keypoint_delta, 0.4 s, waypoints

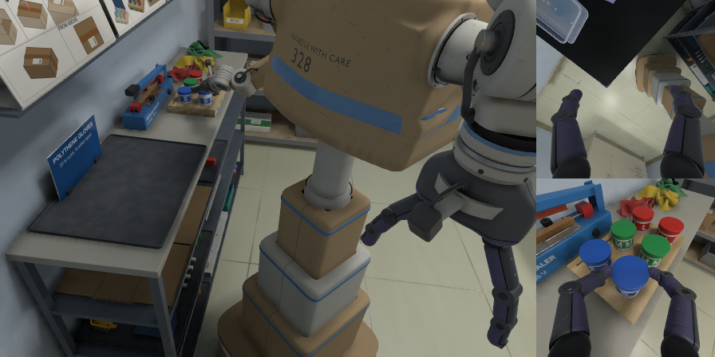R -212 627 1336, -43 53 73, 86 0 51, 50, tips 0 -27 146, 0 40 146. L 184 303 233, 0 100 0, -63 0 78, 126, tips 0 75 146, 0 -74 147. Base. Camera 722, 4 62 79, 100 -6 0

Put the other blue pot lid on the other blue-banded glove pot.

R499511499513500508488500493t500522492i500464490 L500500500 B500500500
